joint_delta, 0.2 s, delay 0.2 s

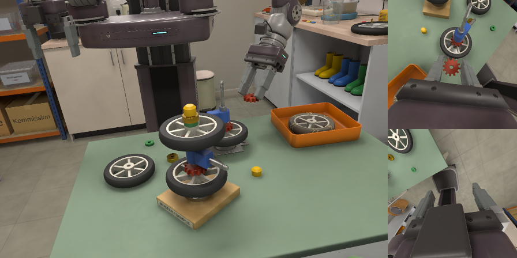R joints -7 5 21 121 0 33 7, 348 -155 261, 0 0 -100, 0 -100 0, 94. L joints 57 23 51 100 76 41 8, 325 337 125, 48 -41 -77, -66 -75 -1, 43. Torso joints 784. Camera 1057 308 394, -88 -16 -45, -13 99 -9

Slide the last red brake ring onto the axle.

R500499500500501500499500 L389298534635740473551468
